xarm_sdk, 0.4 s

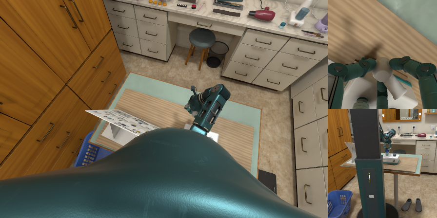R 476 -111 138, 0 -2 -100, -14 -99 2, 26, tips 0 -20 151, 19 11 151, -19 11 151. Base. Head 9 63. Camera 93 9 894, 45 7 -89, 15 -99 0
arm.set_servo_cartesian([476.4, -110.9, 137.8, 178.8, -0.2, -8.0])
arm.set_gripper_position(150)
arm.move_thumb(0.0, -20.3, 151.3)
arm.move_index(18.7, 10.8, 151.1)
arm.move_middle(-19.2, 11.1, 151.2)
base.move(0.0, 0.0, 0.0)
head.move(8.6, 62.9)

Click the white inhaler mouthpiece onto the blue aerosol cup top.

arm.set_servo_cartesian([405.5, -109.1, 213.9, 180.0, -0.1, -47.7])
arm.set_gripper_position(67)
arm.move_thumb(0.0, 1.7, 139.3)
arm.move_index(-10.3, -5.9, 131.9)
arm.move_middle(10.3, -5.6, 131.6)
base.move(0.1, 0.0, 0.0)
